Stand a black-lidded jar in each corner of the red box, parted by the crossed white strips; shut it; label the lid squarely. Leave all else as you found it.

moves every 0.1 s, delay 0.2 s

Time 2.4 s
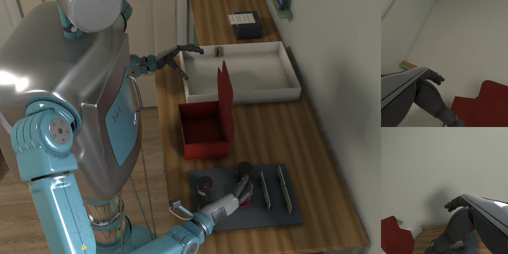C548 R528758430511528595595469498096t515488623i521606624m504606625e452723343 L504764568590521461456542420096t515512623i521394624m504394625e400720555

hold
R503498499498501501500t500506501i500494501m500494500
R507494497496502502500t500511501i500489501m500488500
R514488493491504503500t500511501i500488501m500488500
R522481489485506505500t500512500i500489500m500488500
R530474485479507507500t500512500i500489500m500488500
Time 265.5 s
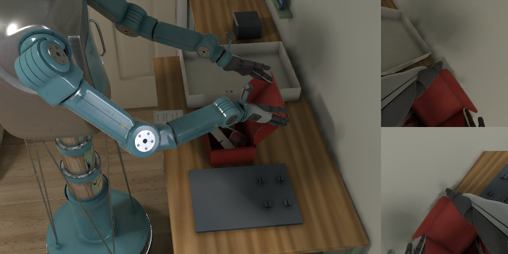C548 R564756515531516594573559466029t556604575i527643597m504652603e469725442 L562756533558516420442440445029t555396574i527357597m504348603e450726578

Rm498494506 Lm498505505
hold
Lm498505505
R499499504
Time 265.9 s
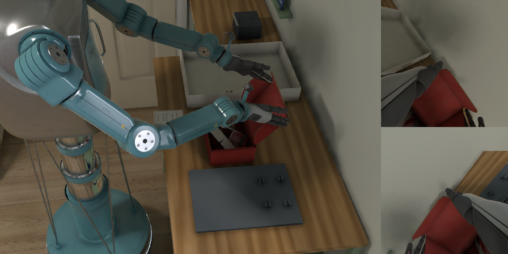C548 R564756515531516594573559466029t556604575i527643597m504653603e469725443 L562756533558516420441440445029t555396574i527357597m504347603e450726578

Re502504497 L500499496m498505505e502503505
Re502510495 Le502509506
Rm498494506e501515495 Le501514506
Re501517496 Le501517505
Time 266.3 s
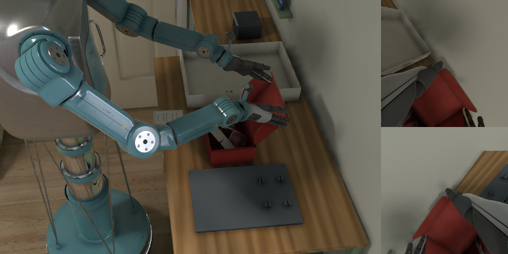C548 R564756515531516594573559466029t556604575i527643597m504653603e469727442 L562756533558516420441440445029t555396574i527357597m504347602e450728579

Rm498495505e502519495 Lm498505505e501519506
Re503520495 Le502520506
Re503521495 Lm498505506e503520506
Re504520496 Le503520505
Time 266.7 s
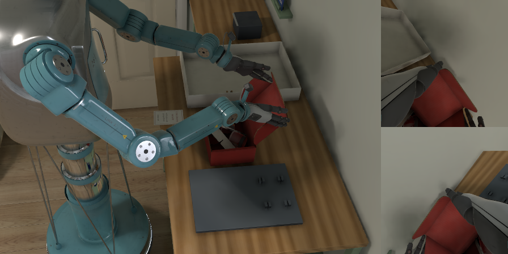C548 R564756515531516594573559466030t556604575i527643597m504653602e470735440 L562756533558516420441440445029t555396574i527357597m504347602e450735581

Re504519496 Lm498505506e503519505
Re504517497 Le504517504
Re504515497 Le504515503
R499500503e503512498 L500500497e503512503
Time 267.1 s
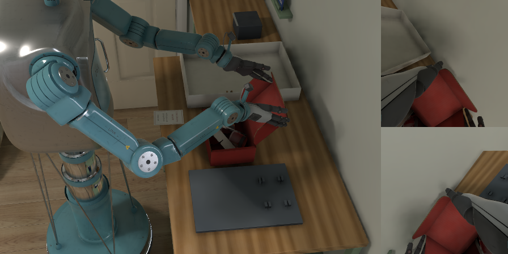C548 R564756515531516594573559466030t556604575i527643597m504653602e471743438 L562756533558516420442440445029t555396574i527357597m504346602e452744583

Rm498495506e502509499 Le502509502
hold
Rm498495506
hold
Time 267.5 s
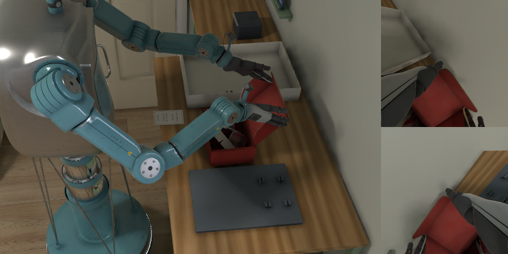C548 R564756515531516594573559466030t556604575i527643597m504654602e472747438 L562756533558516420441440445029t555396574i527357597m504346602e452747584

hold
R500503503m498495505 L501503497498502500500m499505505
R502505504 L502505497
R504510505502499501500 L505509496497502500500
R506514506503499501500 L507513496m498505506
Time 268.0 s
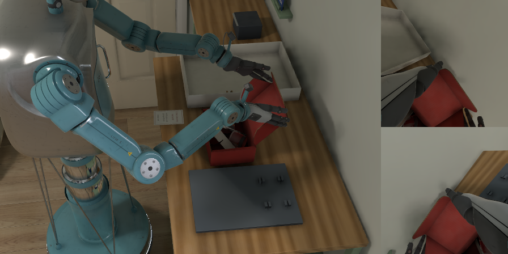C548 R564756515531516594573559466030t556604575i527643597m504653602e472747438 L562757533558516420441440446029t555396574i527357597m505346602e453747584

R508516506m498495505 L509516496
R508517505 L509517496m497506506
R507518505502499502500 L508517496497502501500m496506506
R507517505m497495506 L507517496
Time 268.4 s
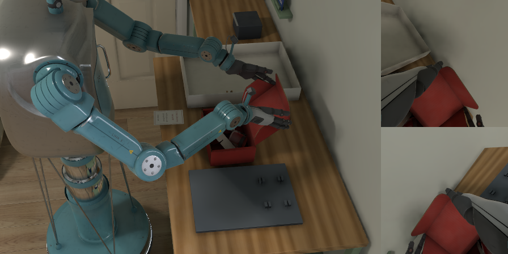C548 R567761516530515594573560467030t556604575i527643597m505654601e474746441 L565762533557515419440440446030t555396574i528356596m506346601e455746582

R506517505m497495506 L506517496
R505516505 L505516496i498501501
R503513505i498500501 L504513496m496505506
R501509505 L502508495i497501502
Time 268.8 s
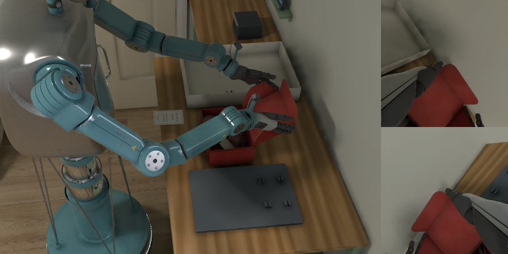C548 R571768517530515594573560467030t556604575i528644596m504654601e475745444 L568768533557515419440440447030t555396574i528356596m505347602e457745580

L500504495i497502502
Ri498499501 L499502495498501500500
R498501505i497498502 Li497501502
Li497502503
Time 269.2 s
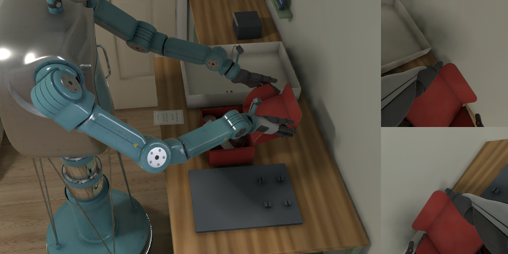C548 R572771517530515594573560467031t556604575i528645595m504654602e476744445 L569771534557515419440440447030t555396574i527356596m504346601e458744579

Ri497498502
Ri498500500 Li498502502
Lm498506506
Ri498500499 Li498502502m499506506
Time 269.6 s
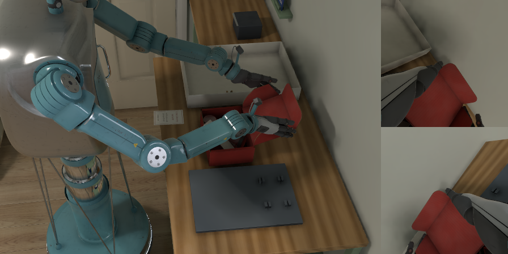C548 R572771517531515594573560467029t556604575i527643598m504653603e476744445 L570771534557515419440440447030t555396574i526356596m503346601e458744579

Ri498499500 Li498503503m499506506
Ri498500499 Lm499506506
R497501504i498500498 Li498503504
R498500502i498500498 L498500497
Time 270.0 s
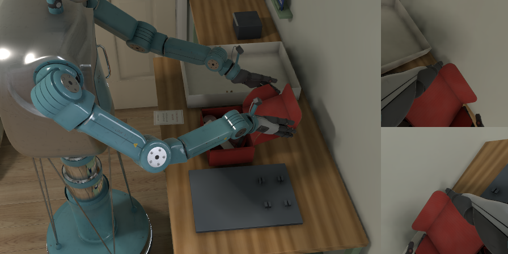C548 R572771517531515594573560467030t556604575i527643597m504653603e476744445 L570771534557515419440440447029t555396574i527356596m504347602e458744579

R498500499i498500497m498496504 L498500501m499506506
R499500495i498501496m499496504 L498500505i498503503
R500500492i499502495m499497503 L497500508m500505505
R500499488i500500499m499499501 L497499511
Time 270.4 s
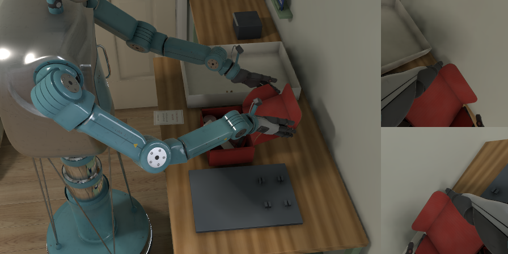C548 R572771516530515594573560467029t556604575i526644596m503651604e476744444 L569771535556514419440440448027t555396574i527357598m503350605e457744580

R500497485i501500501m501502498 L496497514m501497498
R499495482i502500502m501504496e499500481 L494494517i501498498m501494495
R496491480i501500502m501503496 L490492519m501494494
R493488478i501499502m501502498 L487488520i502498498e488502524
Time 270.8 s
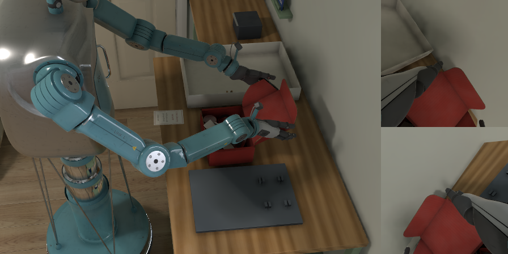C548 R572770510530514595572561469029t556604575i526645594m503651604e475744439 L567769540556514418440439449027t555396574i525359599m504349605e455745585

R488484477m501501499 L483484518i501499499e485501526
R482480478i500499501 L477480516
R478477480 L473478513
R475476483 L471476510
